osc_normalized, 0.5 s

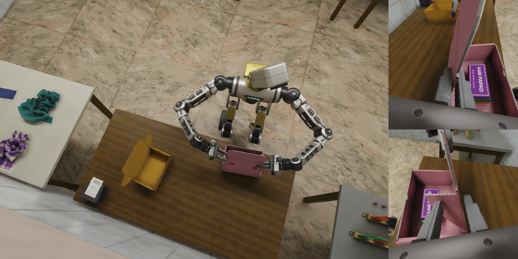R 501 -100 972, 15 89 -44, 94 0 33, 34. L 506 102 963, 15 -90 -42, -94 0 -34, 7. Base. Camera 845 -125 2440, -30 -13 -94, -23 97 -6

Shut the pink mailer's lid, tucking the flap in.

[0.066, -0.171, 0.419, -0.175, 0.090, -0.053, 1.00, 0.000, 0.000, 0.000, 0.000, 0.000, 0.000, 0.90, 0.000, 0.000, 0.000]
